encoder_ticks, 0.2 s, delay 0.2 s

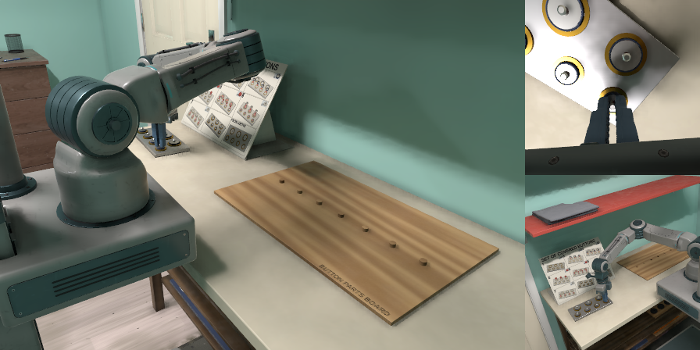R joints -14 81 78 99 -83 77 73, 333 459 34, 1 0 -100, 61 -79 0, 7. Torso joints 511. Base. Camera -82 -683 484, 52 74 -43, 83 -56 2
1893,2969,2933,3172,1102,2919,2877,7,511,0,0,2048

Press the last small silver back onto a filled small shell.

1895,2969,2933,3174,1102,2919,2877,64,511,0,0,2048
